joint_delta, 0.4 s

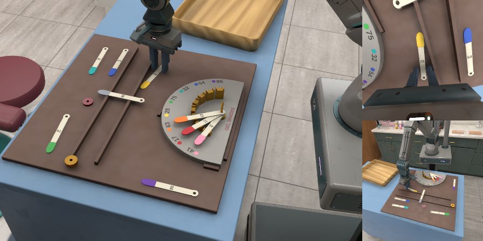R joints 20 43 4 96 -5 42 -81, 581 -155 908, -1 0 -100, 93 -36 -1, 22. Torso joints 563. Camera 401 770 1657, 9 -69 -71, -99 -14 2

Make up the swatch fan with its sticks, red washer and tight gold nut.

R500503500501500496500500
